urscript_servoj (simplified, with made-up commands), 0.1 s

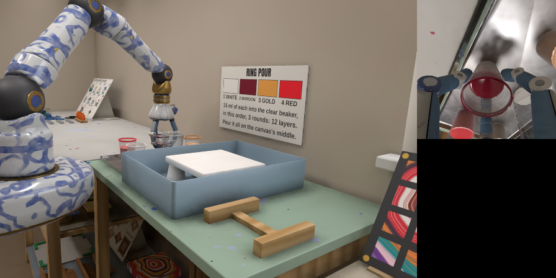R joints -39 39 -22 92 17 53 100, 522 201 50, -1 0 -100, 0 -100 0, 45, tips 0 -32 146, 27 17 146, -25 14 146. Torso joints 467. Base. Camera 5 -863 290, 56 81 -18, 83 -56 4
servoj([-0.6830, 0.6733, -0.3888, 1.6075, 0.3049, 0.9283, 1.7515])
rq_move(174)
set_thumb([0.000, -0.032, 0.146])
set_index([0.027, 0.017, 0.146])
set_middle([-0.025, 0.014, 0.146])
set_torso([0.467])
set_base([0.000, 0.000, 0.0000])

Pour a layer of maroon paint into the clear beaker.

rq_move(201)
set_thumb([0.000, -0.023, 0.144])
set_index([0.016, 0.009, 0.142])
set_middle([-0.015, 0.009, 0.142])
set_base([0.000, 0.000, 0.0005])
